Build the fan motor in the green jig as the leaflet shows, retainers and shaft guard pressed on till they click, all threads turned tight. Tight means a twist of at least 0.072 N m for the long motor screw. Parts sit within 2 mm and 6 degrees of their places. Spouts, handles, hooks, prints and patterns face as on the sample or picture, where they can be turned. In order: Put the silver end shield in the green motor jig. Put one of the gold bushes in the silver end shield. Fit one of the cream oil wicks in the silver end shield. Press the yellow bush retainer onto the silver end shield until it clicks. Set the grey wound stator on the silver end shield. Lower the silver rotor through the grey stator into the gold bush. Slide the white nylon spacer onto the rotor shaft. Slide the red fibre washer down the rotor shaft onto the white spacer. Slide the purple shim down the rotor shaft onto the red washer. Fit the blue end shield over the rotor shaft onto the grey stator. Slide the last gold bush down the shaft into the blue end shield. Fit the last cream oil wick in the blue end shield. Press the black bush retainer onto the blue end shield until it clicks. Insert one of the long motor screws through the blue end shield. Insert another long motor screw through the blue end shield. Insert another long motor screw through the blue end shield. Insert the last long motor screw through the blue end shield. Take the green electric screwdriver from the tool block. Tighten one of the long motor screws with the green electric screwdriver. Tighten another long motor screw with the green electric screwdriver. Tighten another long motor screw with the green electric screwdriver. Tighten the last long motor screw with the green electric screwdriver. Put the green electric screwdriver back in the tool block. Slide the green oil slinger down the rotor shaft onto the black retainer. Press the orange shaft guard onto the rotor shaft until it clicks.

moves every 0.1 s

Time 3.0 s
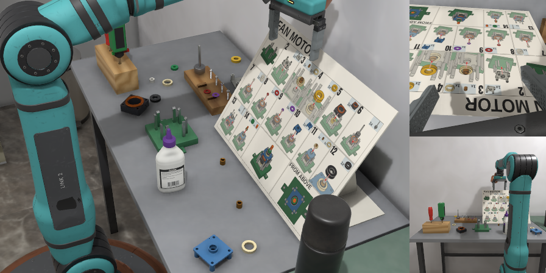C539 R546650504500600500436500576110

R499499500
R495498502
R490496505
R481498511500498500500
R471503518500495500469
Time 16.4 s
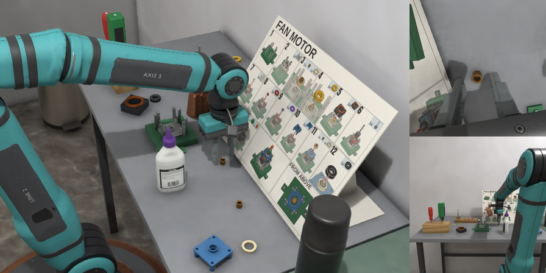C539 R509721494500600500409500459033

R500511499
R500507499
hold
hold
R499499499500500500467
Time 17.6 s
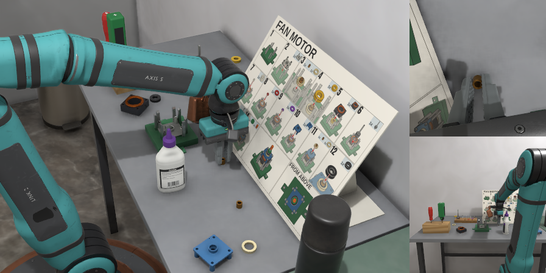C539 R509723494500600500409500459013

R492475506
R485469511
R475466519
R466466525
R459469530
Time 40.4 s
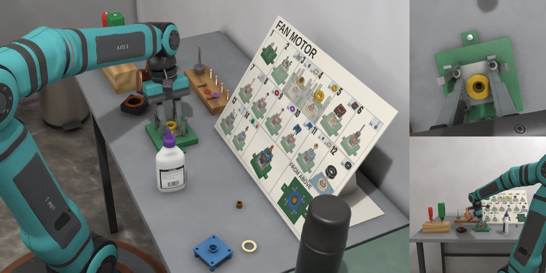C539 R476717520511597477409501459031

R500519499
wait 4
R499512499
R499508499
R499503499
R499500499500500500511
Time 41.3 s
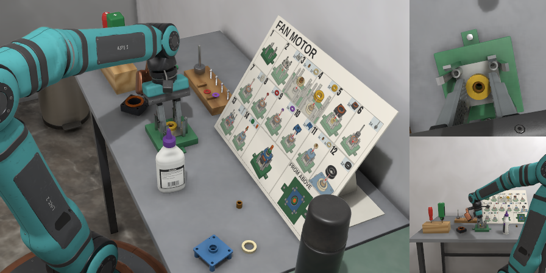C539 R476718520511597477409501459030

R499499499
hold
hold
R500498499
hold
hold
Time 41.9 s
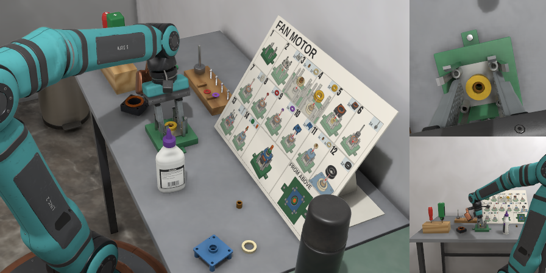C539 R476717519511597477409500459041

hold
R499491500
R499482500500499501500
R497468502501495502500
R495459505502491504500
R488455513504486505500
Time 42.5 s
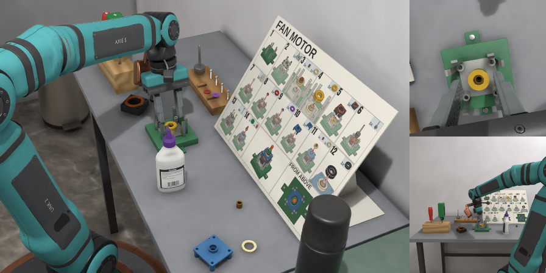C539 R475708520510597478411499454041

R480458522505482506538
R471469532505479507500
R465482539505478507500
R462497542505479506500
R461509543506479506500
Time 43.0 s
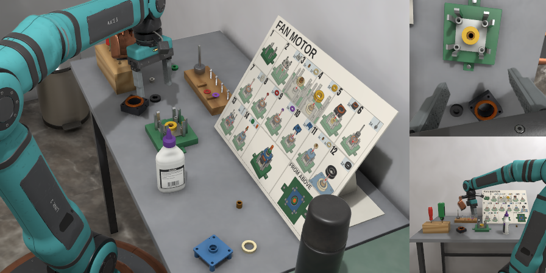C539 R463696534506599488429496430079

R463520541507479505500
R465527538507479505500
R471533532506481504500
R477535525505484504500
R486532515504490503500
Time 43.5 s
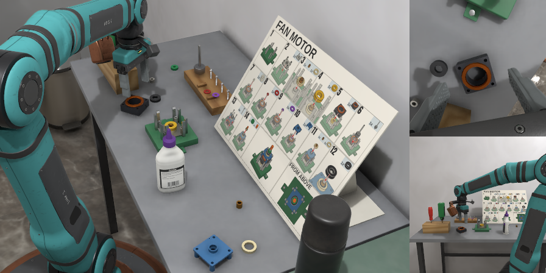C539 R450708550502600498453499411079

R493526507
R497515501
hold
hold
hold
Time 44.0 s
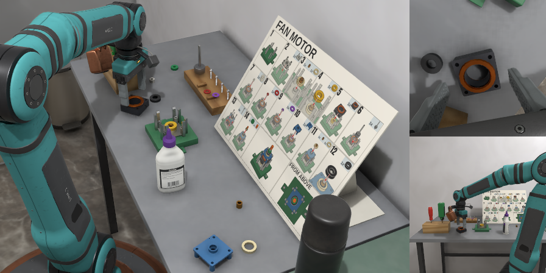C539 R448715552500600500457500410079

R500505499500499500500
R500511499
R500517500
R500519500500499500500
R499517499
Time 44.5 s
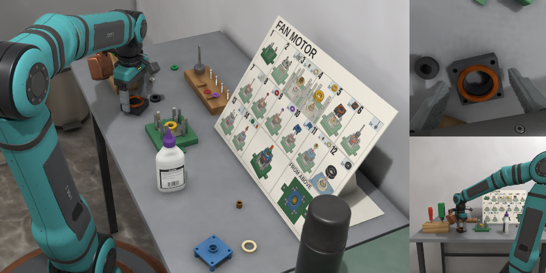C539 R448721552500600500458500409079

R499512499
R499506499
hold
hold
R500499499500500500467
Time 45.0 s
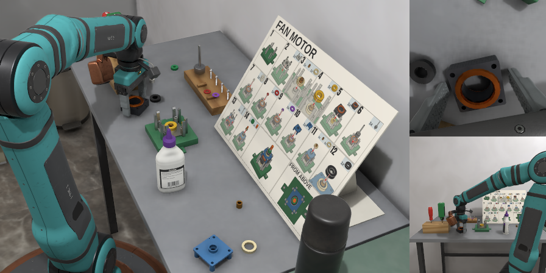C539 R448724552500600500459500409079

hold
hold
hold
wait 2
R501492498
R502484496500502500500
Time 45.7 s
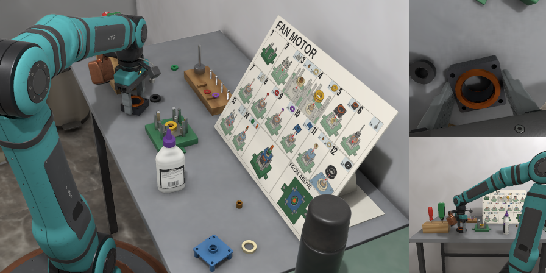C539 R448723552500600500458500409060

R507473490501506500500
R512466484501511500500
R519461478500516500500
R523460473500520499500
R526462470500521499500
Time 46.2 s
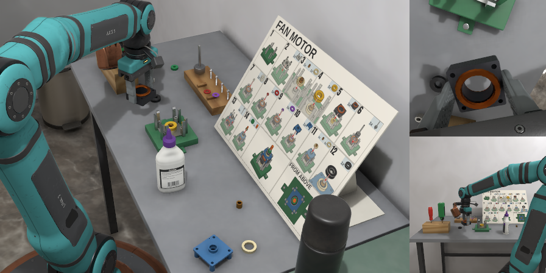C539 R455708544500600500440500420060

R528464467500522499500
R529467466500522500500
R530471464499522500500
R532478463499522500500
R532487463500521499500
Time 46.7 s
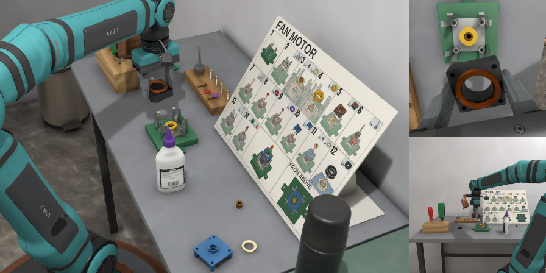C539 R468696529499600500417500444060

R527502469500519499500
R520515476500515499500
R511521486499509499500
R505520493
R501512497500502500500
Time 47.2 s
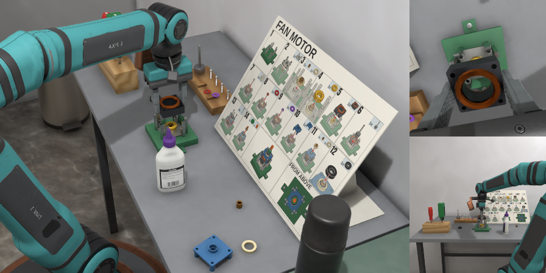C539 R475703521500600500409500458060

R500504499500501500500
hold
hold
R499504500
R499509500
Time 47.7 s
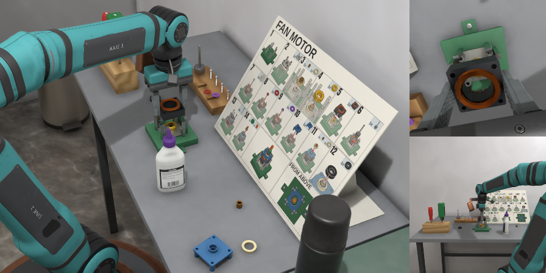C539 R475705521500600500409500459060

R499513499
R499512499
R499514499
R499517499
R500515500
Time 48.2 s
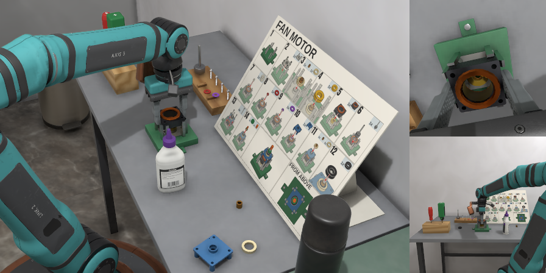C539 R475712521500600500409500459060

R500511500
R499506499
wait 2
R500500500
hold
R499498499
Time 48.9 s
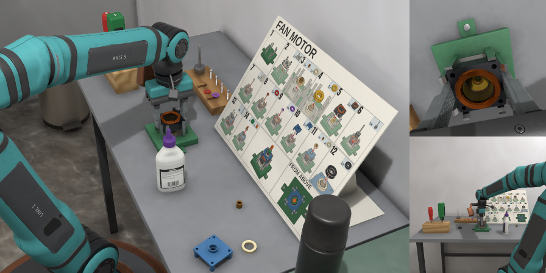C539 R475715521500600500409500459060

R499498499
hold
hold
R499499500500500500510
hold
hold
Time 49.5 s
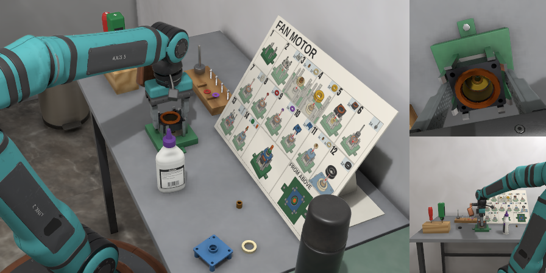C539 R475714521500600500409500459070

R500499499
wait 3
R499492500
R500484501
R501476507501501500500
R504471516500503500500
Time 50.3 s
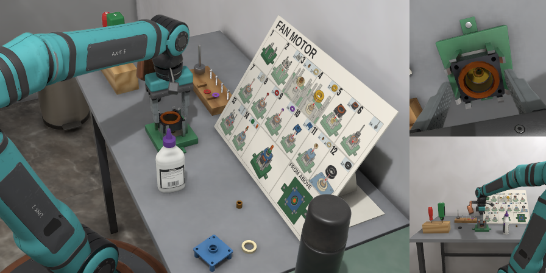C539 R476709522500600500409500460070

R508469532500509500500
R512471546500515500460
R514474557500520500460
R515476561500522500460
R515478563500523500500
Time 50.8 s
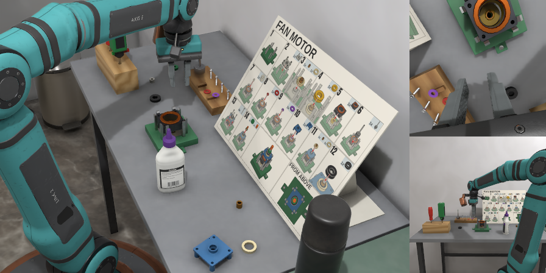C539 R482697544500600499401500484027

R515480563501523500500
R515482563501522499500
R516484563501522500500
R516486564500522500500
R516489563500522500500
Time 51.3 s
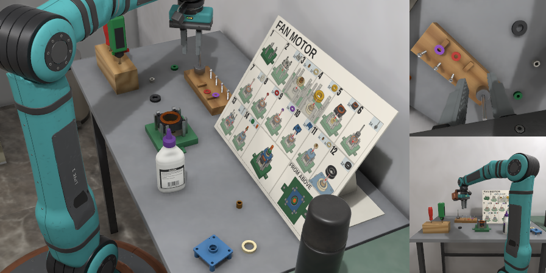C539 R489690572500600499402500519027

R515494559500519500500
R513499551501515499500
R509505535
R505509519501504500500
R502507507
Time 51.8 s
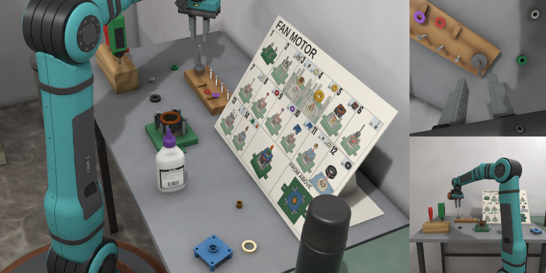C539 R493691590500600499406500535027

hold
R500501499
hold
hold
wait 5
R500505500
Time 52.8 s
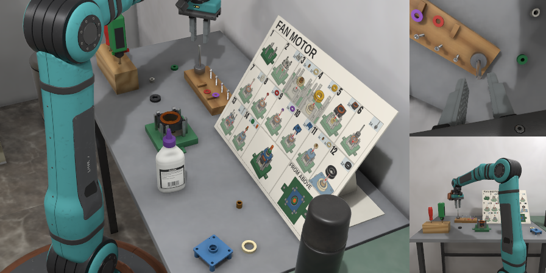C539 R494692591500600500406500535027

R499513501
R499521501
R500523500
R500520499
R500515498
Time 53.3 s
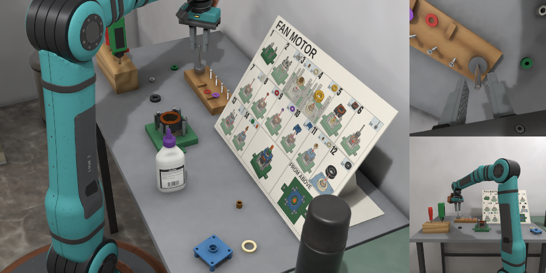C539 R494701591500600500406500535027

R500508498
hold
hold
R500498499500500500474
hold
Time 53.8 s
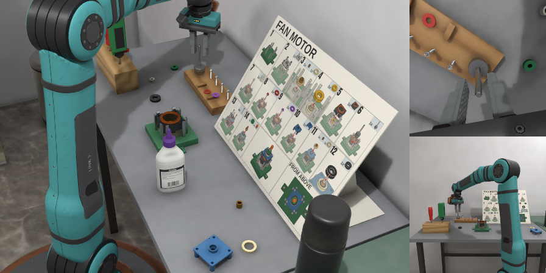C539 R494703591500600500406500535017

hold
R499499499
hold
hold
hold
R500492499
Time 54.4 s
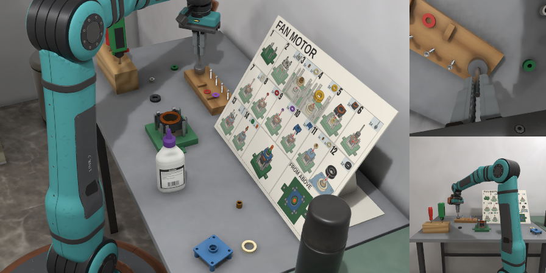C539 R494703591500600500406500535008

R500486499
R500479498
R499476495
R496474485500503500500
R493474473500506500500
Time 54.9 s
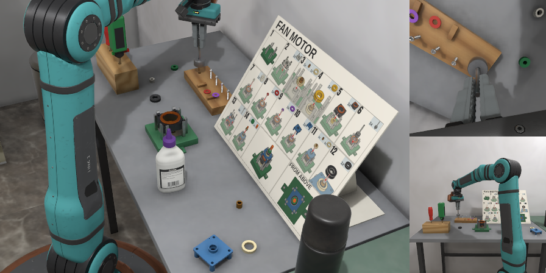C539 R493695590500600500407500536008

R489476458500512499500
R487478448500516499500
R486481442500520500500
R486484440500521500500
R485486439500521500500
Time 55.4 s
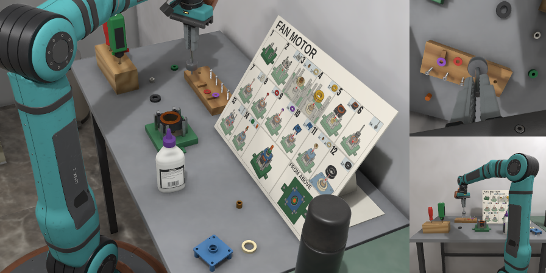C539 R488687568500600500418500558008

R484487439500520500500
R484489439500521500500
R484491439500521500500
R484493439500521500500
R484494439500520500500
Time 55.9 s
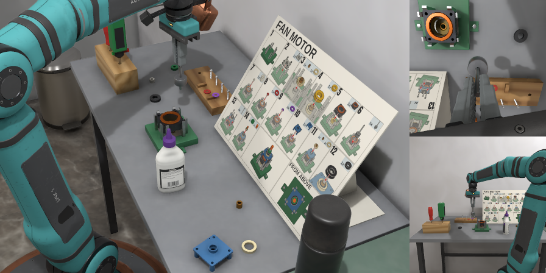C539 R481683541500600500441500581008

R485498443500518500500
R486502449499515500500
R490510462499510500500
R494517476
R497520488
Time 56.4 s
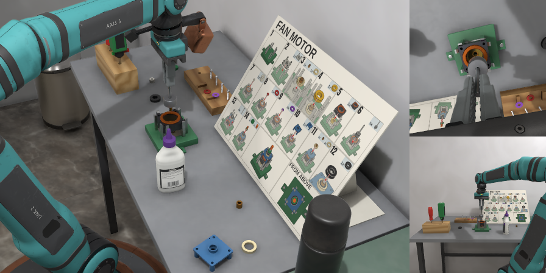C539 R475686521500600500459500591008

R498518495
R499511498
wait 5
R499499500
hold
hold
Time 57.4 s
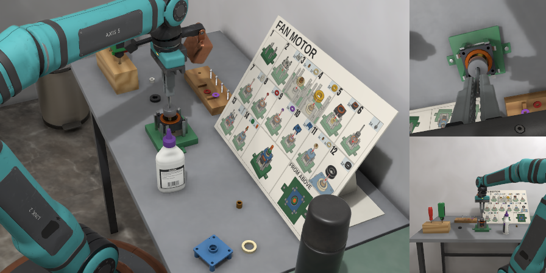C539 R475691520500600500459500591008

R499498500
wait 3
R499504500
R500509500
R500512500
R500512500
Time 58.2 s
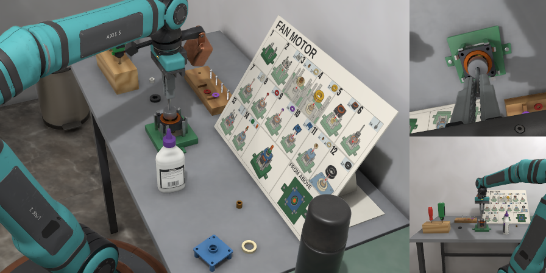C539 R475694521500600500459500591008

R499512499
R499513499
R499512499
R499510499
hold
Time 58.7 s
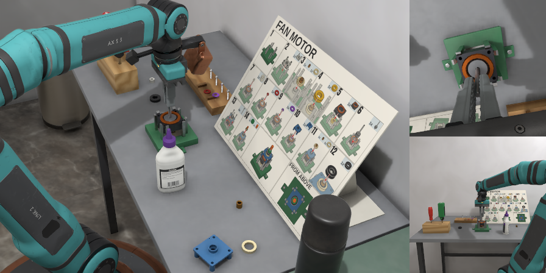C539 R475699521500600500459500591008

hold
R499500500
hold
hold
R499499499
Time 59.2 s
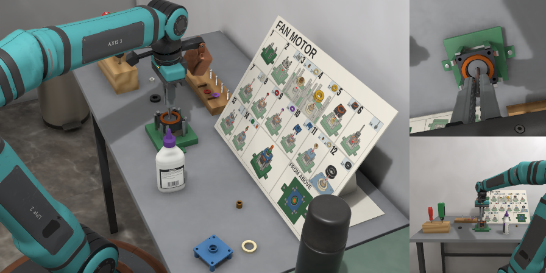C539 R475700521500600500459500591008

hold
hold
hold
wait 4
R499499499500500500510
hold
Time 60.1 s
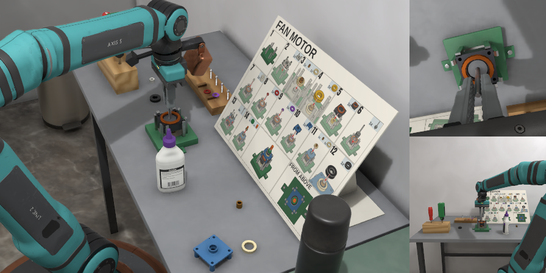C539 R475700521500600500459500591018

hold
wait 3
R500492500
R500484500
R500474503500501500500
R501469507500502500500
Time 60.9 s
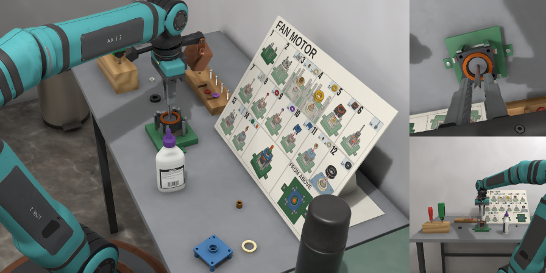C539 R475695521500600500459500591018

R505474522500505501500
R508485537501509502517
R510498552501514503500
R509507560501517504500
R505514564501520504500
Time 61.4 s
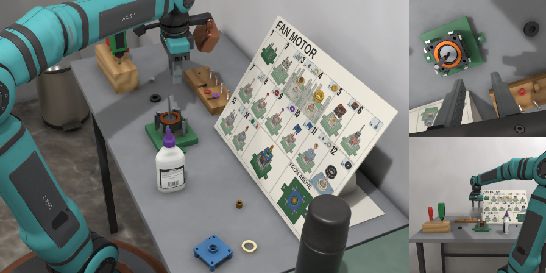C539 R479690538497600501474498596035

R499519565501520505500
R491522562501521505500
R484524560501521505500
R476526557500521505500
R470528554500520505500
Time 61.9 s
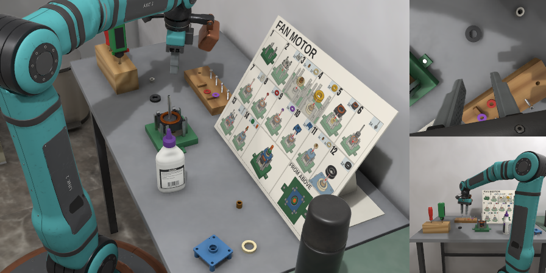C539 R475700565491600503505497600035

R465529550500520505500
R463530546500520505500
R464530540500517505500
R469530532500513504500
R478525521500508502500
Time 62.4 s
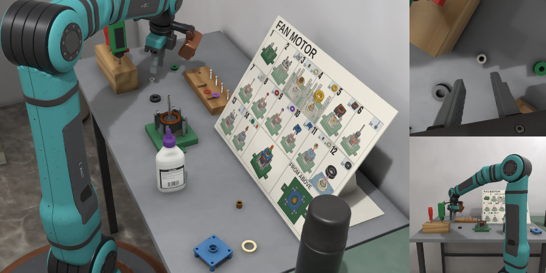C539 R462712584485599505530500595035

R487520511501504501500
R495511503
R498505500
hold
hold
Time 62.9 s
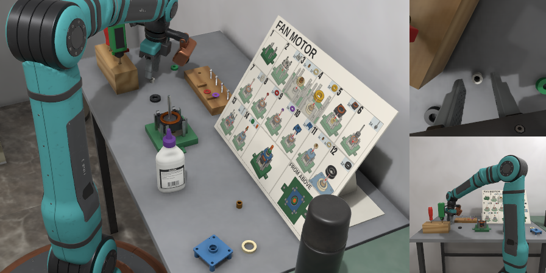C539 R457719589484599506536500593035

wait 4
R501499498
hold
hold
hold
R500504498
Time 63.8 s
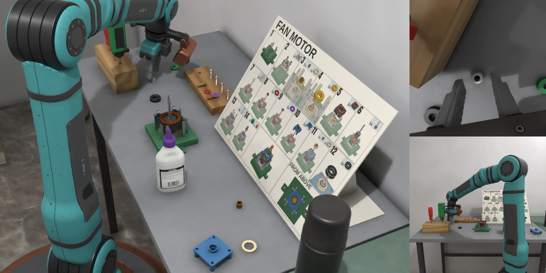C539 R457720589484599507535500594035

R499510498
R499513498
R500511499
R500506499
hold
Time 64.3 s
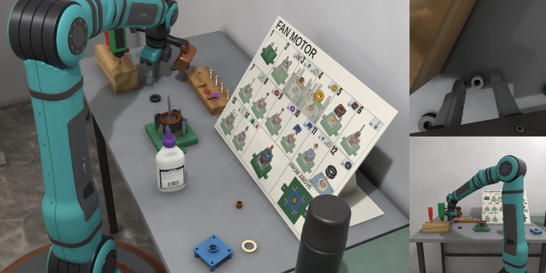C539 R457724588484599506535500594035

hold
R500499498500500500473
hold
hold
hold
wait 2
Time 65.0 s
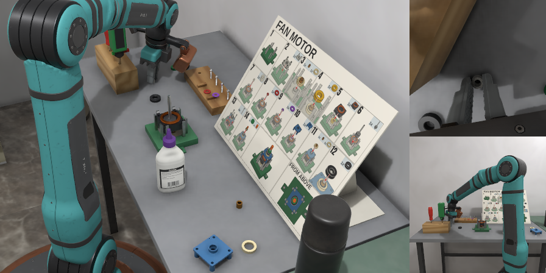C539 R457724588484599506535500594015

R501492498
R504485495
R511476488
R519471479
R527467470
